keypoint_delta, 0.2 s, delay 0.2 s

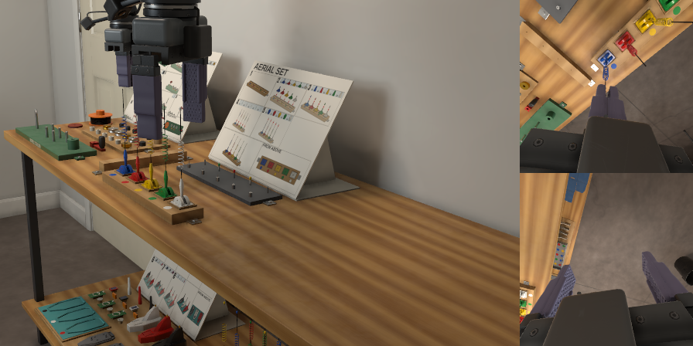R -102 168 784, 0 100 0, -40 0 -92, 94. L -308 239 1533, 0 100 0, -32 0 -95, 4. Base. Camera 1268, 1 29 96, 100 -2 0

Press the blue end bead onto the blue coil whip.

R500500500 L499505500501501505498501496 B500500500
